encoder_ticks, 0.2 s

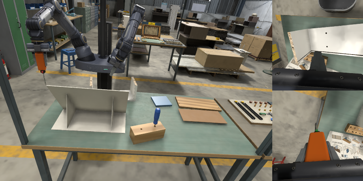R joints 4 34 3 71 -18 64 -17, 597 -270 287, 20 8 -98, -34 94 1, 42. L joints -2 26 -4 110 9 40 -8, 448 143 195, 9 -41 -91, 0 91 -41, 0. Torso joints 591. Base. Camera 1519 266 682, -87 6 -49, 1 99 11
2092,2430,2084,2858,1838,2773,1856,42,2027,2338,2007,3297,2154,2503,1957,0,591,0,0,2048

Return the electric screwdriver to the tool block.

2092,2429,2084,2857,1838,2774,1856,32,2027,2338,2007,3297,2154,2503,1957,0,591,6,35,2048
